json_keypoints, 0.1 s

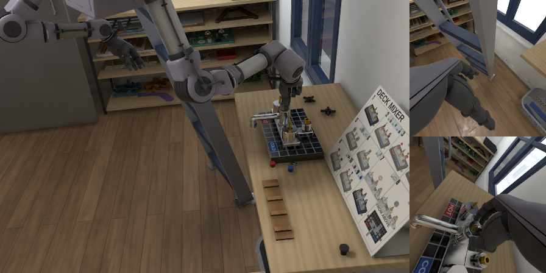R 450 -306 145, 0 -1 -100, 73 69 0, 38, tips 13 22 124, 23 76 126, 5 76 126, -11 40 66, -27 37 60. L 159 249 219, 9 -53 -84, -70 -63 33, 96, tips 15 12 123, 26 -105 124, 5 -106 125, -16 -106 122, -40 -102 103. Base. Camera -456 -1182 867, 44 70 -56, 80 -59 -10
{"right": {"points": [449.4, -304.8, 265.0, 428.5, -325.7, 145.1, 470.9, -285.7, 144.9], "thumb": [13.4, 22.5, 123.9], "index": [23.1, 75.8, 125.7], "middle": [5.0, 75.8, 125.5], "ring": [-11.3, 39.8, 65.8], "little": [-27.0, 37.3, 59.5]}, "left": {"points": [148.1, 313.2, 319.7, 118.2, 212.4, 237.8, 199.8, 285.7, 200.0], "thumb": [15.0, 12.0, 123.1], "index": [25.9, -105.4, 124.4], "middle": [5.0, -106.2, 125.3], "ring": [-16.1, -106.3, 121.7], "little": [-39.7, -102.0, 103.2]}, "base": [0.0, 0.0, 0.000]}

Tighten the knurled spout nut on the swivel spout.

{"right": {"points": [446.7, -303.3, 265.0, 423.0, -326.9, 144.9, 471.1, -279.0, 145.2], "thumb": [16.4, 13.5, 124.9], "index": [23.5, 75.8, 125.7], "ring": [-11.4, 39.8, 65.8], "little": [-27.0, 37.3, 59.6]}, "left": {"points": [147.4, 314.0, 319.8, 117.5, 213.4, 237.7, 199.0, 286.7, 200.0]}, "base": [-0.3, 0.2, 0.000]}
